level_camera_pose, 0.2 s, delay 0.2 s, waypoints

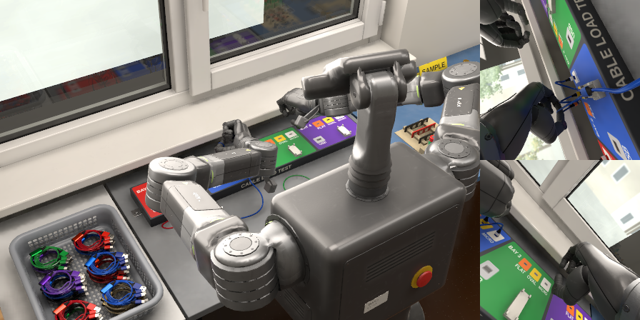R 143 1072 1371, -12 95 30, -65 -31 70, 5, tips 18 32 107, 18 62 108, 6 43 74, -10 40 66, -21 39 59. L -56 1073 1269, -83 42 38, -41 0 -91, 0, tips 18 -39 107, 19 -50 108, 7 -44 69, -10 -41 61, -22 -40 55. Base. Camera 1160, 0 67 75, 100 0 0
R536768593488595530435469570005t500500500i500500500m500500500r500500500l500500500 L486768567417542538459500409000t500500500i500500500m500500500r500500500l500500500 B500500500

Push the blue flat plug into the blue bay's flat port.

R536768593488595530435469570006t499500500m500500499r500500499 L486769567417542537459500409000t500496498i501503498r500501502
